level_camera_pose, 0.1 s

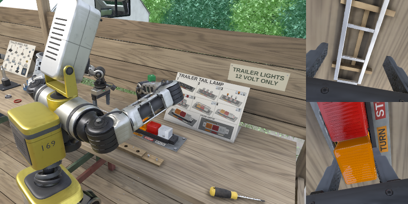R -33 629 1031, -1 100 9, -52 7 -85, 49. L -288 620 1179, 0 100 0, -52 0 -86, 94. Base. Camera 1514, 1 44 90, 100 -3 0
R492657508499600509448507415049 L428655545500600500448500414094 B500500500

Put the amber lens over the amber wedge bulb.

R492658507499600507448506415039
